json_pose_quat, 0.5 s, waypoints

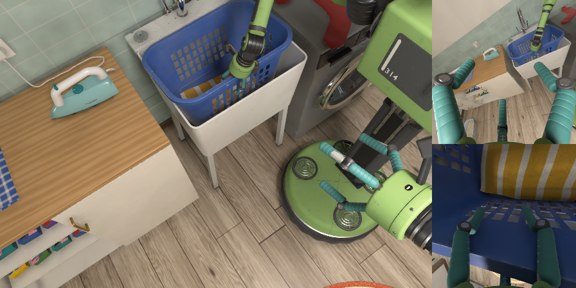R 323 -478 853, 30 -19 -93, -82 -55 -16, 72. L 470 71 1388, 4 -95 -32, -100 -3 -3, 102. Camera 700 152 1863, -16 -40 -90, -83 55 -9
{"right": {"position": [0.323, -0.478, 0.853], "rotation": [0.008, 0.861, -0.475, 0.181], "gripper": 0.072}, "left": {"position": [0.470, 0.071, 1.388], "rotation": [0.398, 0.577, -0.571, 0.428], "gripper": 0.102}}

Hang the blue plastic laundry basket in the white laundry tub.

{"right": {"position": [0.299, -0.459, 0.958], "rotation": [0.014, 0.862, -0.470, 0.189]}, "left": {"position": [0.470, 0.070, 1.389]}}
